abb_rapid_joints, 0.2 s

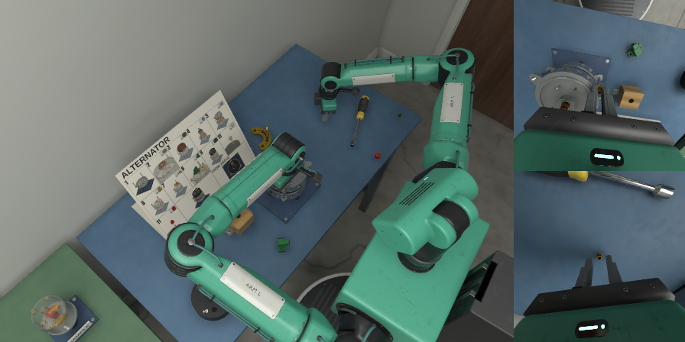R joints 106 75 -121 102 91 -74 -12, 523 -495 36, 0 0 -100, -62 79 0, 26. L joints 105 6 -97 104 -77 82 -91, 443 -99 166, 1 0 -100, 12 99 0, 9. Torso joints 585. Camera 146 429 1306, 30 -40 -87, -82 -58 -2
T_ROB_R: MoveAbsJ [106.2,74.7,-121.1,102.1,90.8,-73.7,-12.2], vmax, fine, tool0;
T_ROB_R: g_MoveTo 25.6;
T_ROB_L: MoveAbsJ [104.7,5.7,-96.5,103.6,-77.4,82.0,-90.6], vmax, fine, tool0;
T_ROB_L: g_MoveTo 9.0;
Set_torso [584.9];

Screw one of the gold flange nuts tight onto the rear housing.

T_ROB_R: MoveAbsJ [106.1,74.8,-121.2,102.1,90.7,-73.6,-12.1], vmax, fine, tool0;
T_ROB_L: MoveAbsJ [102.9,6.0,-94.5,104.0,-79.1,83.6,-117.9], vmax, fine, tool0;
T_ROB_L: g_MoveTo 0.0;
